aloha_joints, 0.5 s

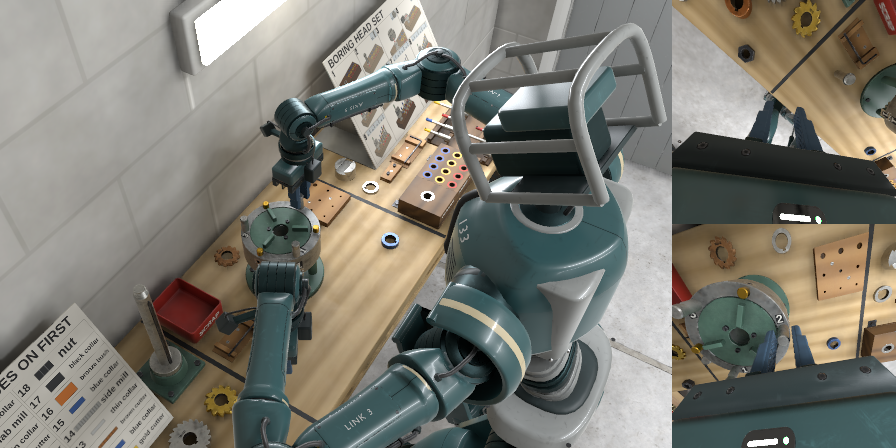R joints 90 20 -89 82 -91 91 -117, 506 -60 176, 1 0 -100, 0 -100 0, 22. L joints 118 73 -115 136 -83 86 92, 313 269 199, 0 0 -100, 52 -85 0, 30. Torso joints 388. Base. Camera -70 725 1219, 35 -55 -76, -85 -53 0
[2.057, 1.279, -2.000, 2.370, -1.451, 1.500, 1.609, 0.27, 1.564, 0.348, -1.556, 1.438, -1.585, 1.581, -2.046, 0.20, 0.388, 0.000, 0.000, 0.000]

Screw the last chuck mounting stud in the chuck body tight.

[2.056, 1.279, -2.000, 2.370, -1.451, 1.500, 1.609, 0.27, 1.563, 0.348, -1.554, 1.438, -1.585, 1.582, -2.909, 0.01, 0.388, 0.000, 0.000, 0.000]
